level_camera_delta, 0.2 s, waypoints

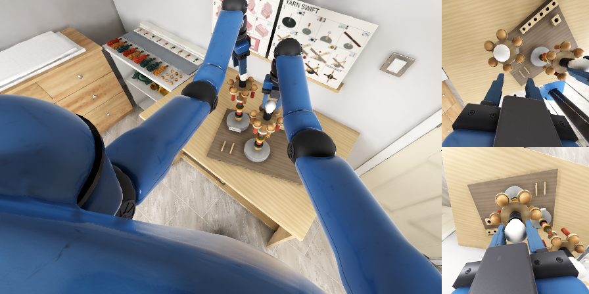R 199 552 542, 0 100 0, -96 0 29, 43. L 77 482 689, 16 98 7, 39 0 -92, 48. Base. Camera 920, 0 85 53, 100 0 0

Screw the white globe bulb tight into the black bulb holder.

R501502500500551500495 L501500500 B500500500
